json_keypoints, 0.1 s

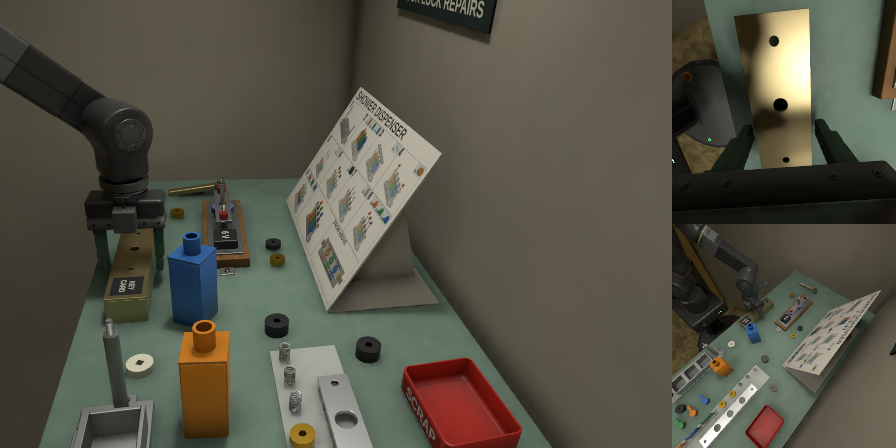R 442 164 37, -1 0 -100, 100 -1 -1, 71. Camera 551 -613 498, 25 86 -45, 97 -24 8
{"arm": {"points": [442.9, 164.6, 156.8, 396.8, 164.7, 37.1, 487.5, 163.6, 36.5]}}

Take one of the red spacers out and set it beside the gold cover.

{"arm": {"points": [445.4, 167.2, 193.3, 399.5, 167.5, 73.5, 490.3, 166.4, 73.1]}}
